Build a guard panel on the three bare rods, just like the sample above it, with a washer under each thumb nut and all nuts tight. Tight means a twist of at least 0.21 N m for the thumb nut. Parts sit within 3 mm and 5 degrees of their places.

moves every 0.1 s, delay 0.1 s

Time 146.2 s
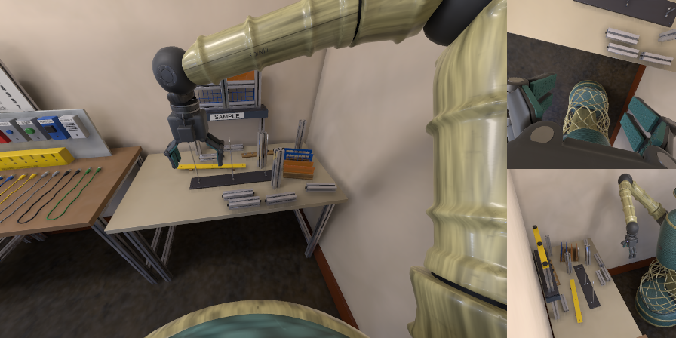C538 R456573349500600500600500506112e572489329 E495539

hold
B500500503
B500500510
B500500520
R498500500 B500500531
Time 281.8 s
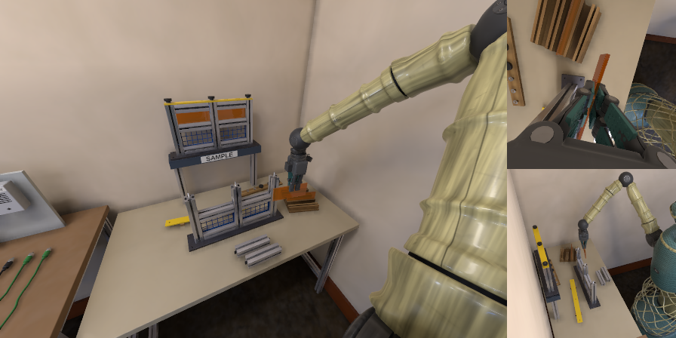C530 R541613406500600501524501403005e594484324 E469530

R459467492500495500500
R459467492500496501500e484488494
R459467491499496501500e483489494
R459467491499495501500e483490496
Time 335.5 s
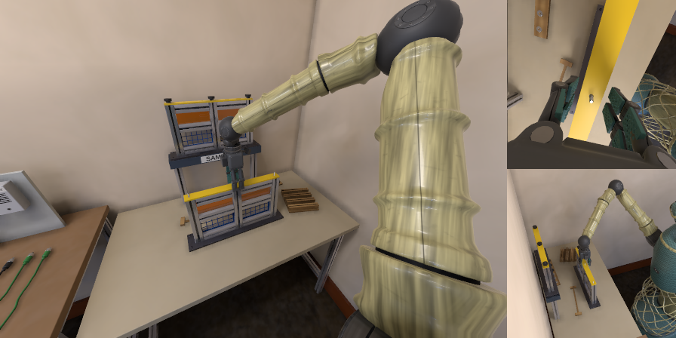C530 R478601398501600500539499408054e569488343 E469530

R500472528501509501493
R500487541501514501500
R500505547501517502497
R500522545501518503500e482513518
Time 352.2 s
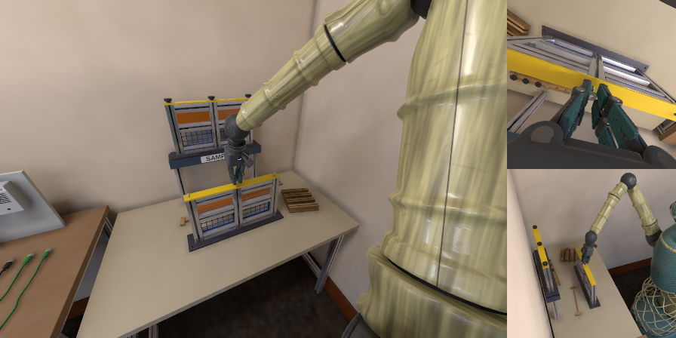C530 R478595397491597520409500458013e560470322 E469530

hold
R498502499
R498504499
R498505499
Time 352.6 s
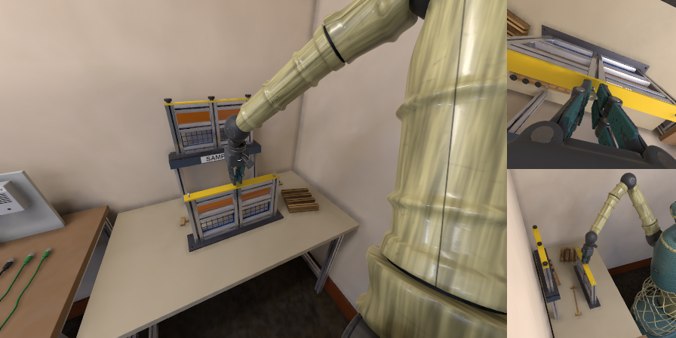C530 R478596397491597521409500458013e559470323 E469530

R499506500
R500507500
R500508500
hold
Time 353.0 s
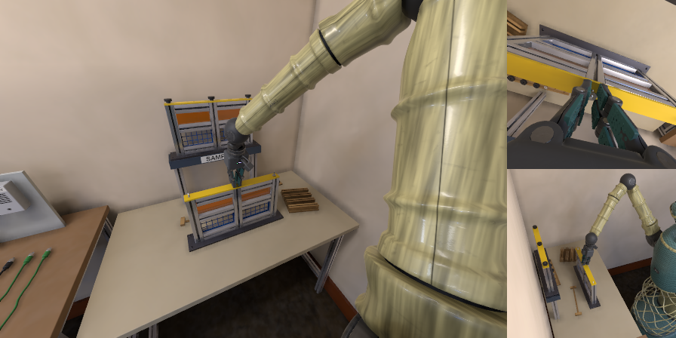C530 R478599397491597521409500458013e558471324 E469530

R499501499
hold
hold
hold
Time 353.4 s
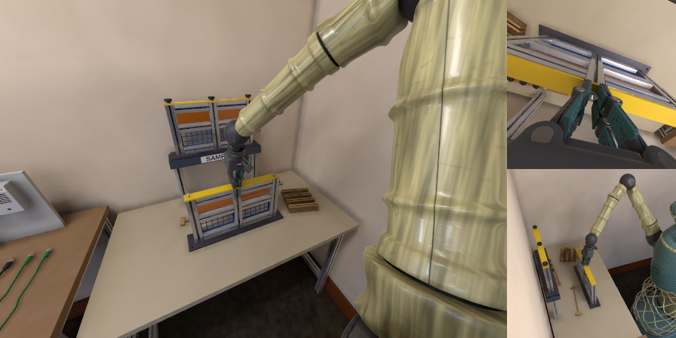C530 R478600397491597521409501458013e557471324 E469530

R500501500500500500515
R499501500
R500501500
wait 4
R500501500
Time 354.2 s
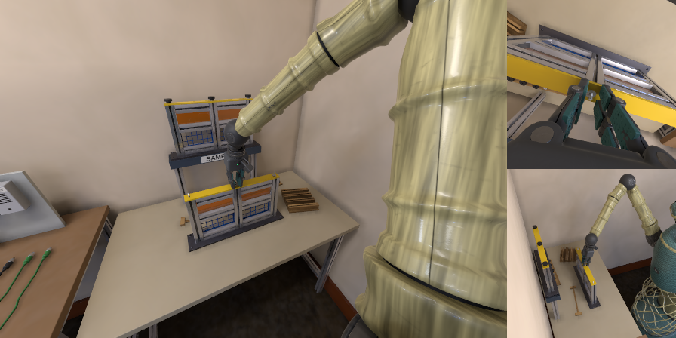C530 R478600397491597521409501458027e557471325 E469530

R500495500
R500485500
R495480508e504499498
R486485523e493505510
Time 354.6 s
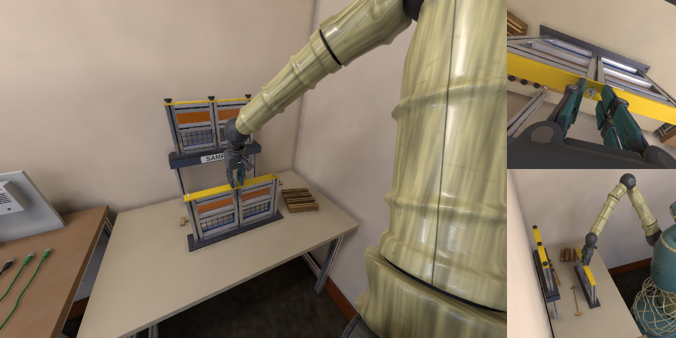C530 R478597397491597521409501458028e559470323 E469530

R483499536500500500504e486512523
R490516542e486518530
R502526541501500501500e491521531
R511531538501500501497e497522529
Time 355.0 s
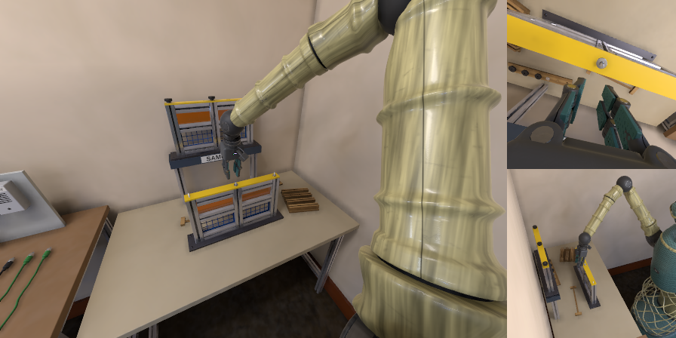C530 R473596411491597520409501458032e555475332 E469530

R516533535501500501500e501521527
R517535534
R517535533
R518535533
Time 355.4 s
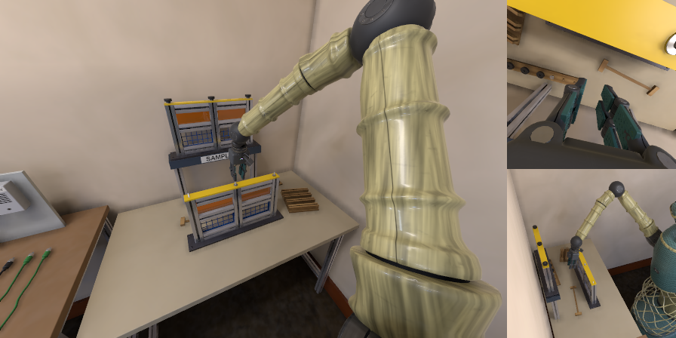C530 R478608425490597521409500458029e555485345 E469530

R519535533502500501500
R519535534502500501505
R519535534e501528523
R518535534
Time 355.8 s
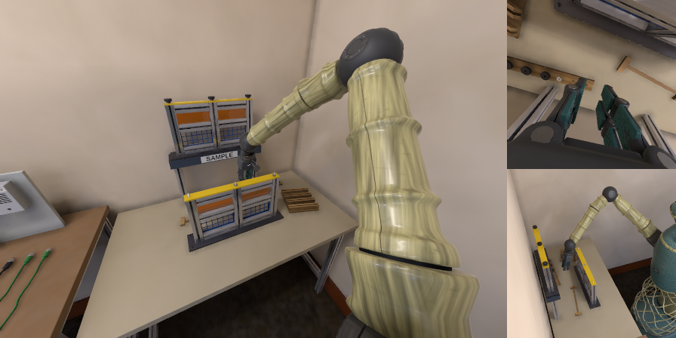C530 R487625441489597522410500457033e557497356 E469530

R517535533
R518534533
R518534532
R516532530
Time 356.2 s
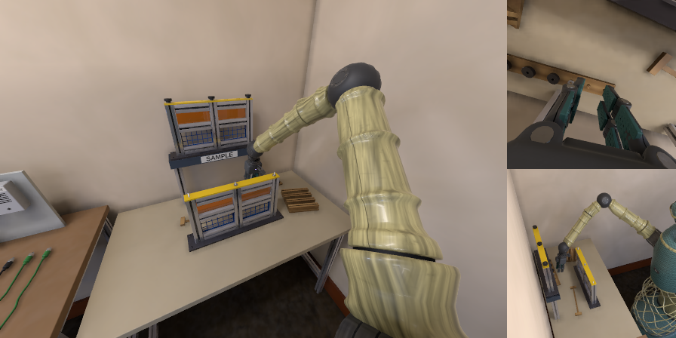C530 R495640456489597522410500457034e559511366 E469530

R513526525502500501503
R510518518
R506510510501500500496
R503504504
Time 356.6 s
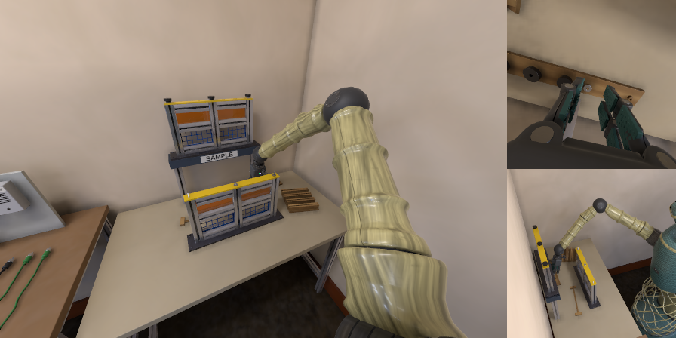C530 R501652466488597523410499457037e561524373 E469530

R500500501501500500500
R500499499
Re496497499
hold
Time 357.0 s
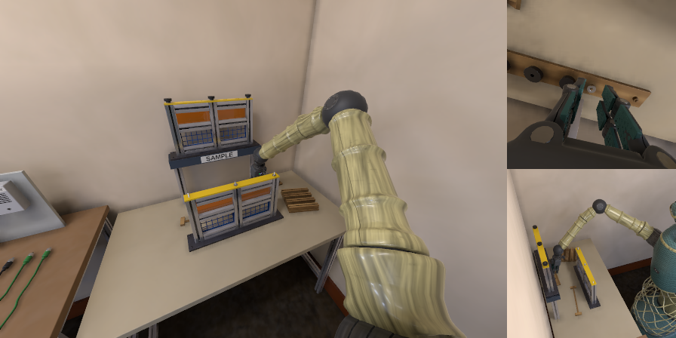C530 R502653468489597523410500457032e561525373 E469530

hold
hold
hold
R497508503
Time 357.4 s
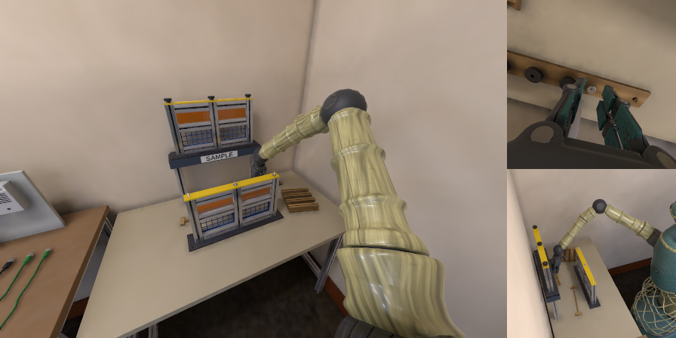C530 R502653468489597523410500457032e560524373 E469530

R495517505
R496520505500501499500
R498515504
R499507501
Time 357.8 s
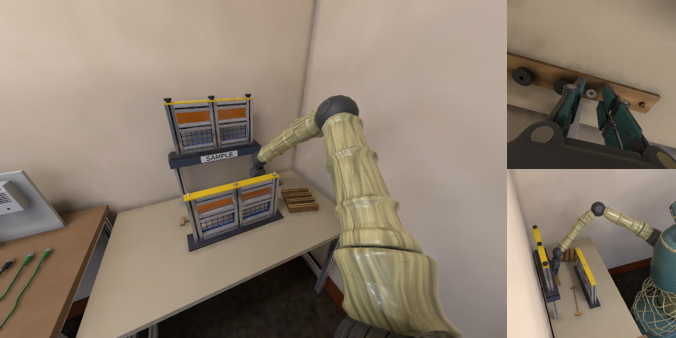C530 R501660470490597523409500458032e558528375 E469530

hold
hold
R499500500500499500475
hold
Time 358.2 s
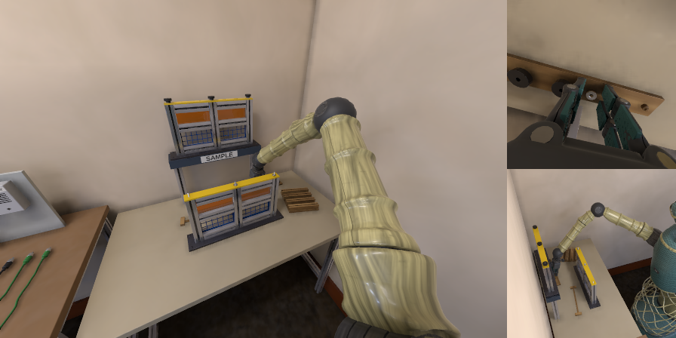C530 R501661470490597523409500458032e557530376 E469530

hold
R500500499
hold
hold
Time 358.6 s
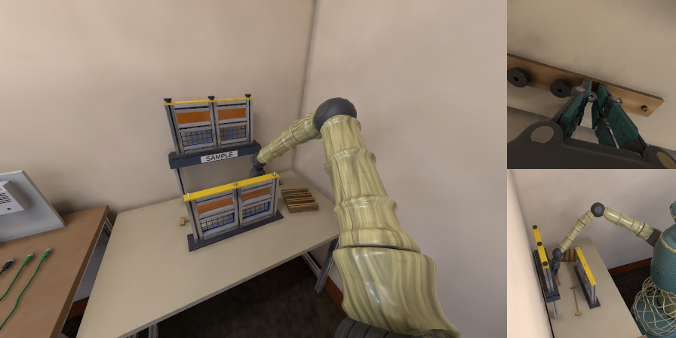C530 R501661470489597523410500457013e557530377 E469530

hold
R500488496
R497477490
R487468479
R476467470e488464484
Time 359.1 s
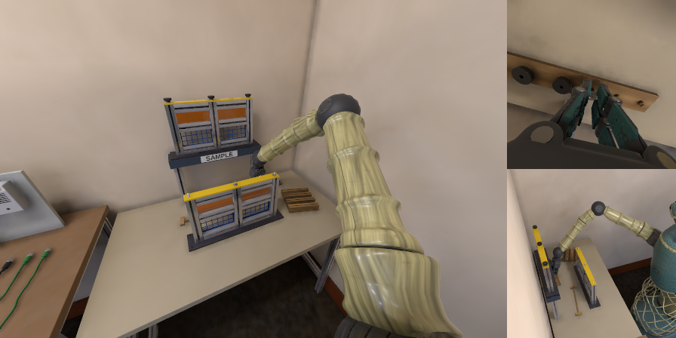C530 R500656468489597523410500457013e558526374 E469530

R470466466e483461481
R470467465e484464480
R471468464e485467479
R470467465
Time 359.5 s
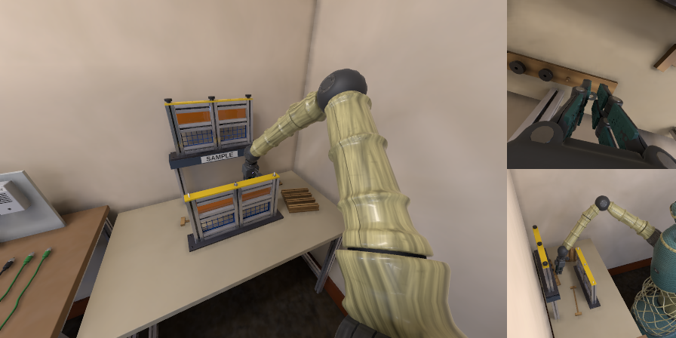C530 R489642455489597524409501457013e552511367 E469530

R469467465
R469467465
R470467465e485471476
R469467465
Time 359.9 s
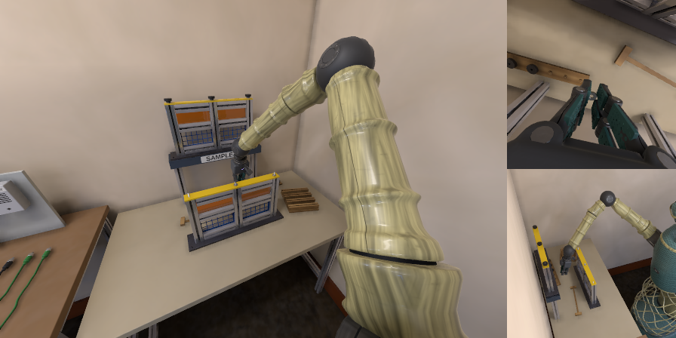C530 R478630442489597524409501458013e546497357 E469530

R470468464
R471468465
R470468466500500501500
R469467465e487477474
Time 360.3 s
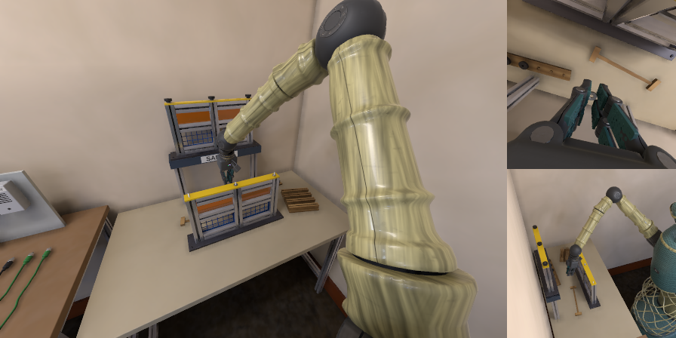C530 R463614425490597524409501458013e540485347 E469530

R470467465
R471467464
R472469465e500489484
R472471464e501490486
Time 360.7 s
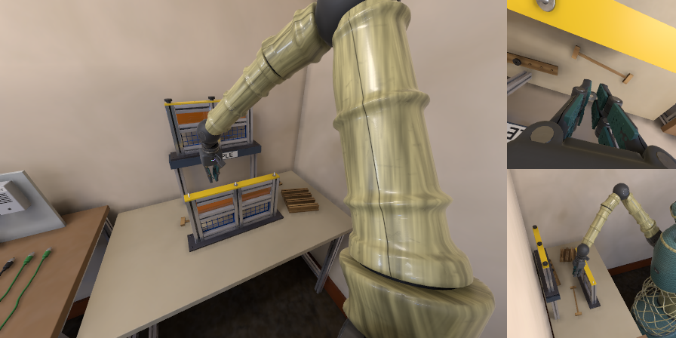C530 R451602412489596524409500458013e534476335 E469530

R475477459e502491487
R478483454e503492487
R486494451e499490484
R493504454
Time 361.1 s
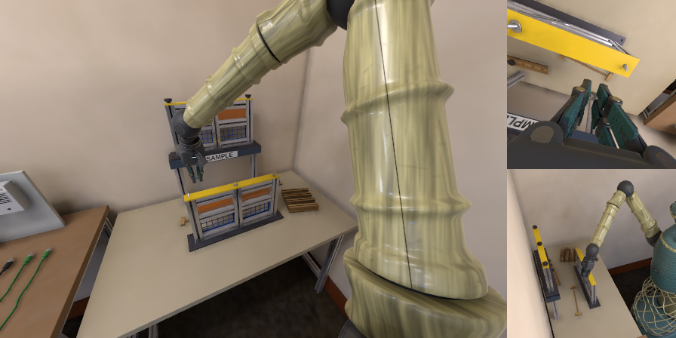C530 R438590392489596524409500458013e534471328 E469530

R497509464
R499509476e500498496
R501505489e504502502
Re503502503
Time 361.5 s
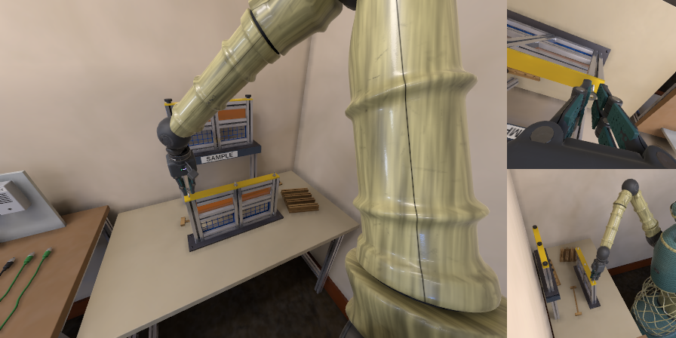C530 R436592377489596524409500458013e532468322 E469530

hold
hold
R496503505
R494505509
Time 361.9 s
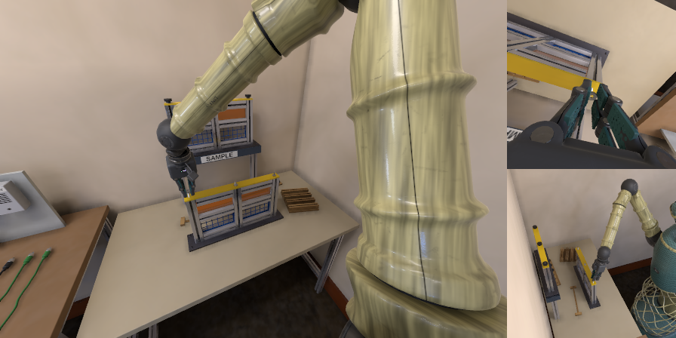C530 R436593376489597524409500458013e533468323 E469530

R495507508
R498507503
R499504500
hold
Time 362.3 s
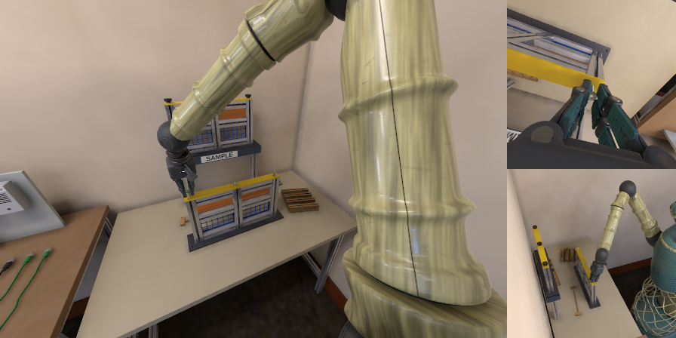C530 R434595378489597523409500458013e531470325 E469530

hold
hold
R501502500
R501506500
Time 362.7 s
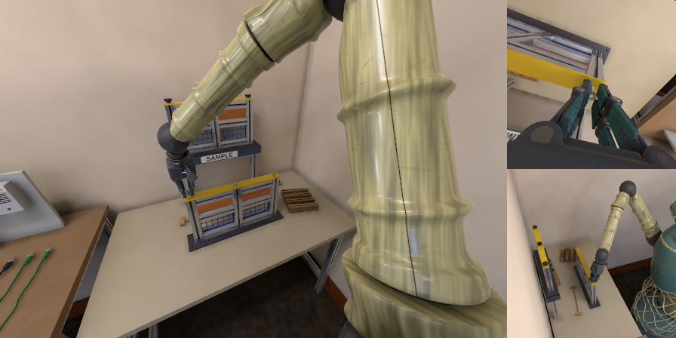C530 R434596379489597524409500458013e530470326 E469530

R501509500
R500509500
R500506499
hold
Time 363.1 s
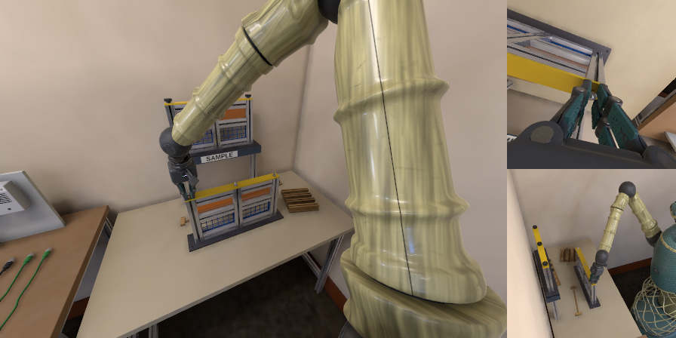C530 R434599379489597524409500458013e529471326 E469530

hold
R500500500500500500515
hold
hold
hold
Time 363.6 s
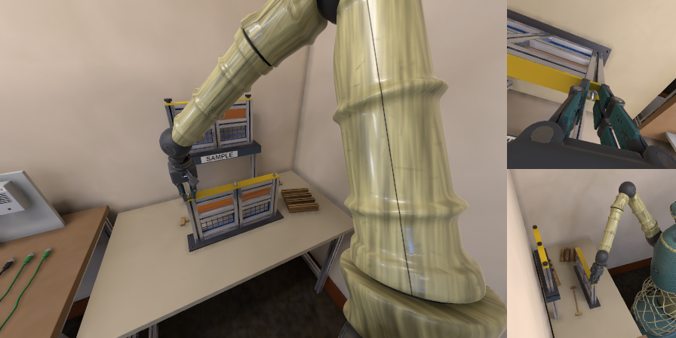C530 R435600379489597524409500458026e529471327 E469530

R500498500
R500488500
R503478502500499500500
R515481515500495498500
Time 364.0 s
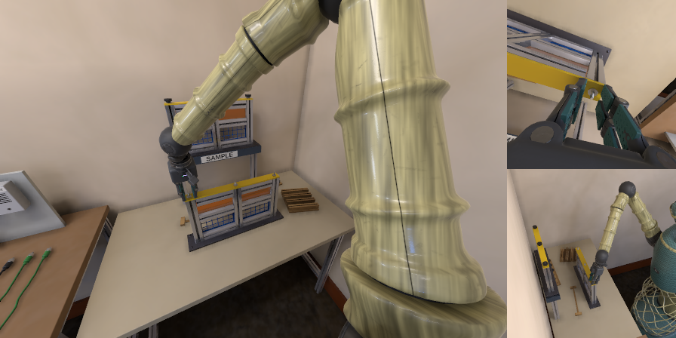C530 R435598379489597523409500458028e530470326 E469530

R529490530500491497503
R536500539499488497500e540516524
R539504540499487496505
R538503538500488496500
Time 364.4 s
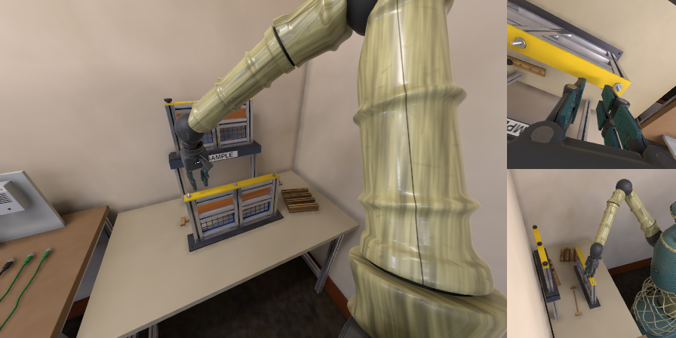C530 R443592387489597522414502449030e545474332 E469530

R538504538500488496500
R539505539500487496500
R540505540499487496503
R539504539499488496500e531523515
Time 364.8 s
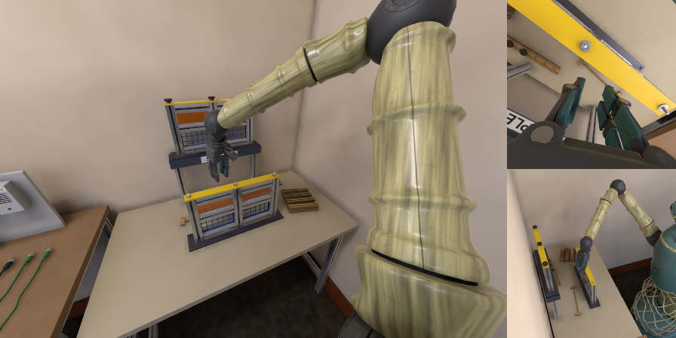C530 R463594406491598519428506431033e562484342 E469530

R538504538500488496500e527521513
R537504538500488497500e526522512
R538504539500487497504
R538504538499487497500
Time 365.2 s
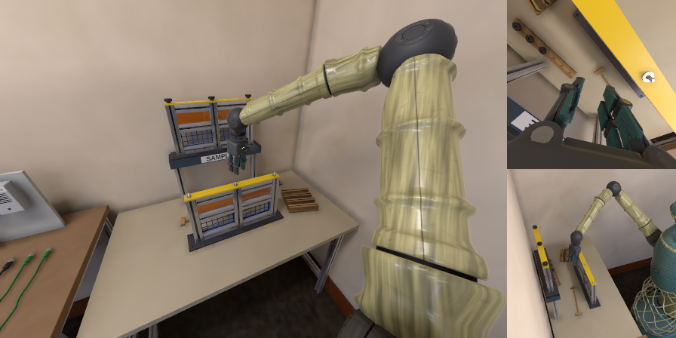C530 R481596423492598516442508419036e576495348 E469530

R538504538499488497500
R537504538500488497500
R538504538500487497503
R538503538500487497500e510519510
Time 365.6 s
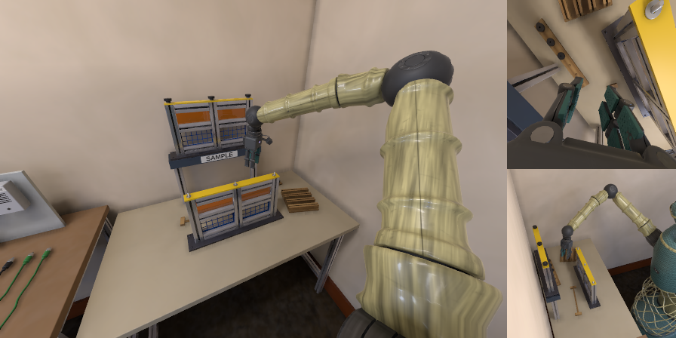C530 R498598440493599512460509409040e586506353 E469530

R538504539499487497500
R537504539499488497500
R537505538499488497504
R537508538500486497500
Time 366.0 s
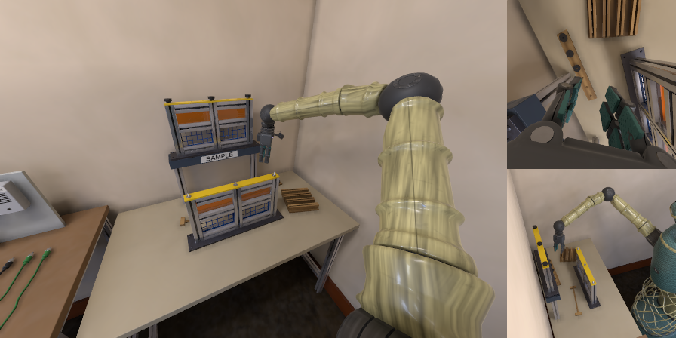C530 R515600456495599509479508403043e590516358 E469530

R535513538500485497500
R526525535499484497500
R517537530499484497500
R505546521499485498500e483525519
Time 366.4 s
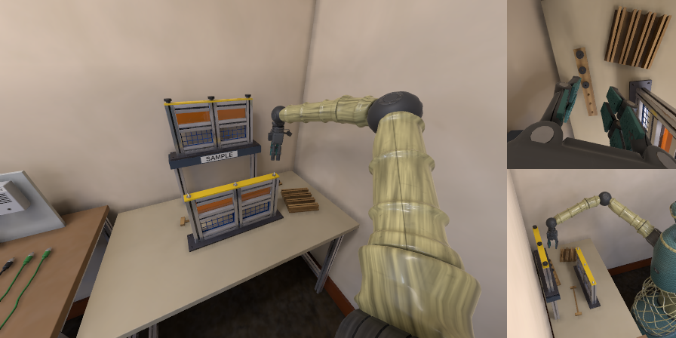C530 R530607472497600506502506400047e589527365 E469530

R496551513499486498500e482524517
R490552508499486498500e483525516
R489554507499486498500e482527516
R489552507500488499500e482526515
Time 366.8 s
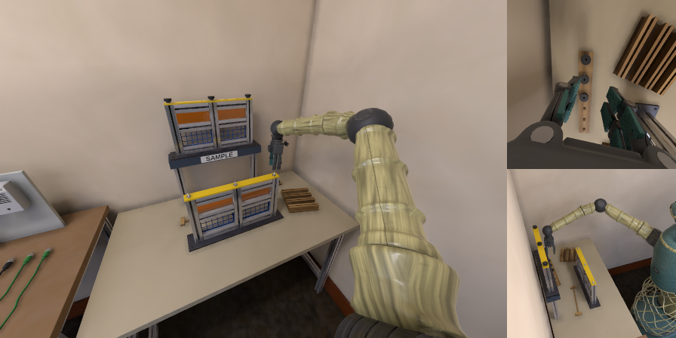C530 R531628479499600502524502403047e582538373 E469530

R489547506500489499500
R490536504500491500500
R492523502500494500500
R495511500500497500500
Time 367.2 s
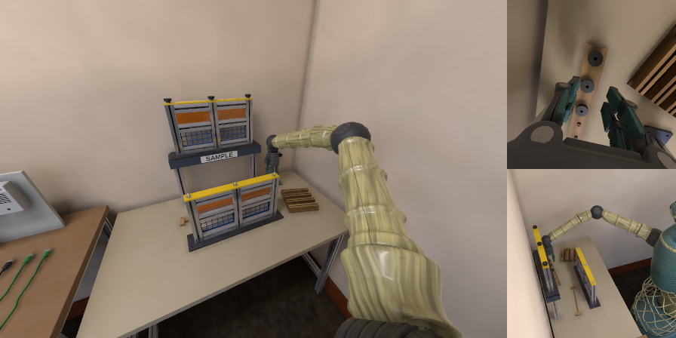C530 R528647482500600500539500408047e575549379 E469530

hold
hold
hold
hold
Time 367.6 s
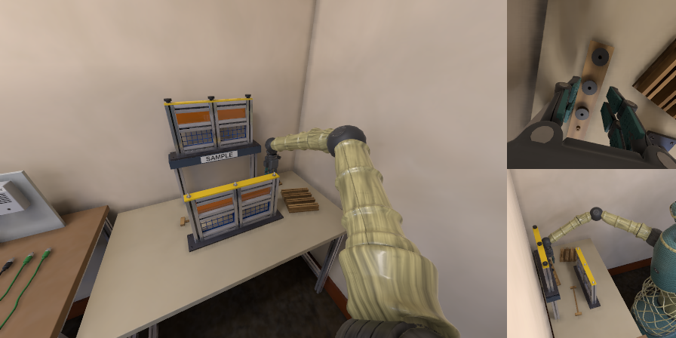C530 R527652483500600500542500409047e573551380 E469530

hold
R501499499
hold
hold
hold
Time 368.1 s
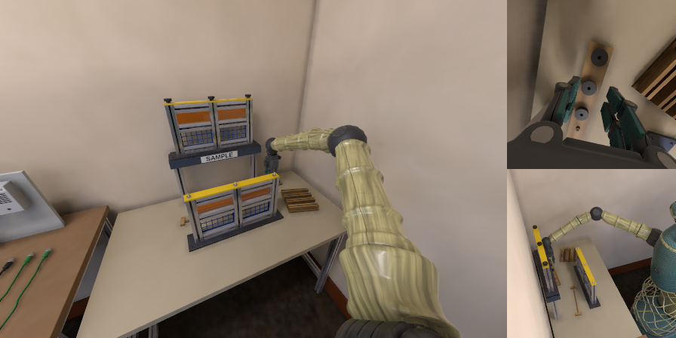C530 R527652483500600500542500409047e574551380 E469530

R499505501
R498512502
R498517502
R498518501
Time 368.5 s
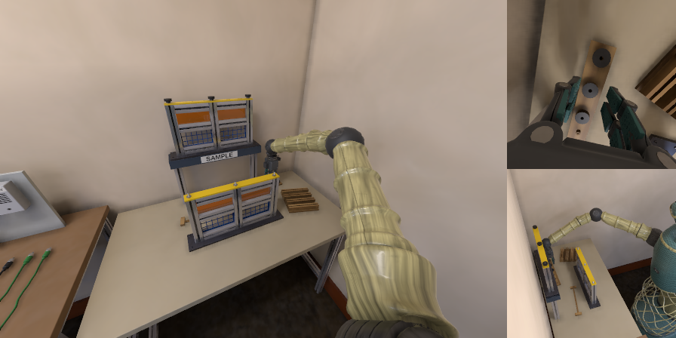C530 R527654483500600500542500409047e573553381 E469530

R499515500
R499509500
R499504499
hold
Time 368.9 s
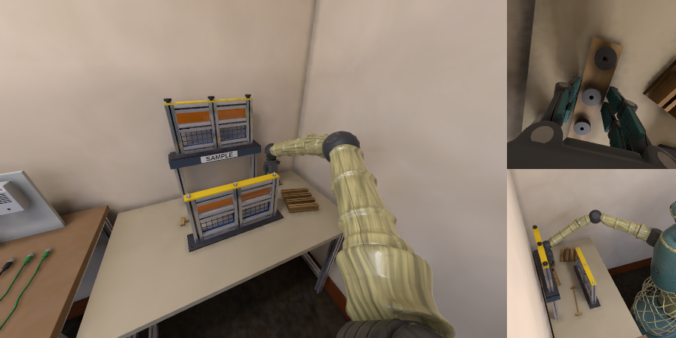C530 R526661484500600500542500409047e571557382 E469530

R500499500
R500499500500500499472
hold
hold
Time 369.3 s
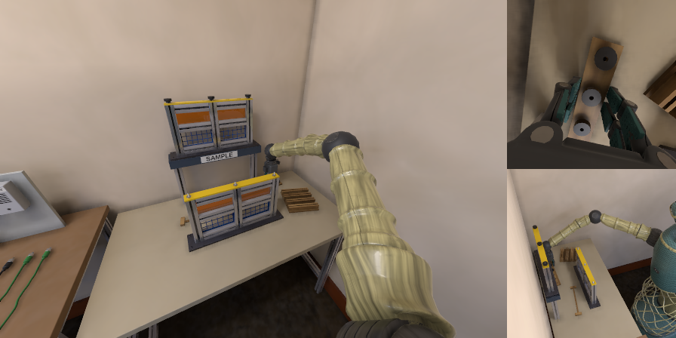C530 R526661484500600500542500409047e571557382 E469530

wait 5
R499499499
hold
hold
hold
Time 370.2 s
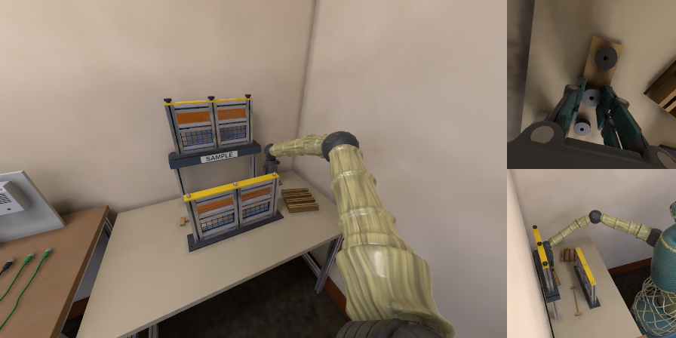C530 R526661484501600500542500409029e571557382 E469530

R499488500
R500477498500499500500
R502466490500494500500
R505459481500490500500e523472487
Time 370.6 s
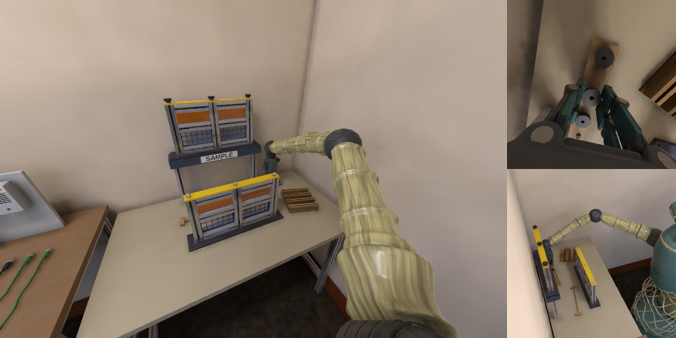C530 R526657483500600500543500410029e572554381 E469530

R506455475499486500500e528470483
R507454472499484500500e532473481
R508455471499483500500e533476480
R509455470499483500500e533479479
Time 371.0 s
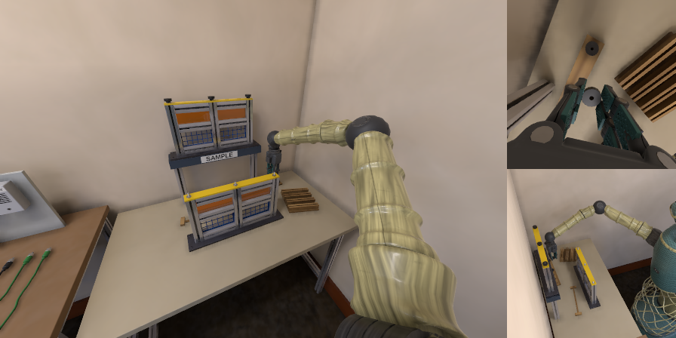C530 R528638474500600501559501419029e584542374 E469530

R510456470499483500500e531482479
R509456470498483500500e530486479
R506456468498482499500e529489479
R502459465499482499500e527489479
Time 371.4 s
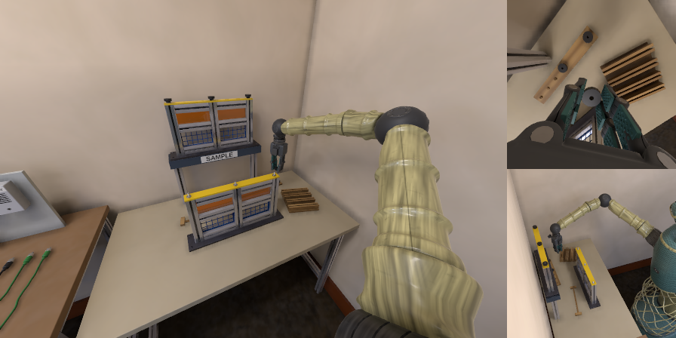C530 R532619461500600501578501437029e599534363 E469530

R497463462499482500500e525491480
R493466458499482500500e522493482
R489471456499482499500
R485475455499483500500
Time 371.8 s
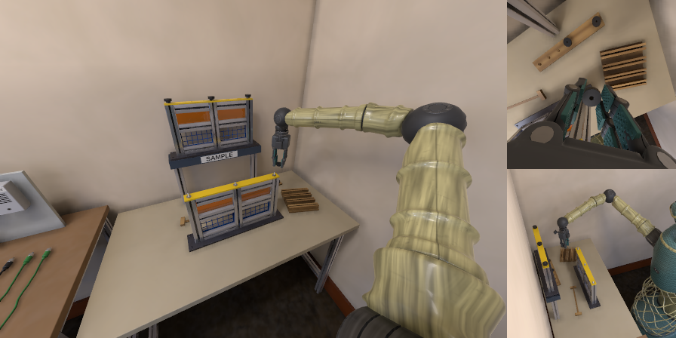C530 R531603445500600501592501460029e610530354 E469530

R482479456499484500500
R483482458499485500500
R487486468498488500500
R491491479498492500500
